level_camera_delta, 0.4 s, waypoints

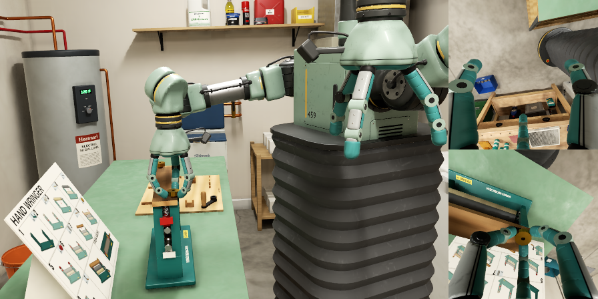R -129 304 918, 0 100 0, -6 0 -100, 27, tips 0 -22 146, 19 11 147, -18 11 146. L 199 113 547, 0 100 0, -39 0 92, 142, tips 0 82 147, 71 -41 147, -71 -41 147. Base. Camera 539, -1 22 97, 100 3 0

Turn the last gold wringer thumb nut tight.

R500500500500509500503t500499500i502502500m497501500 L500500500500500500500 B500500500
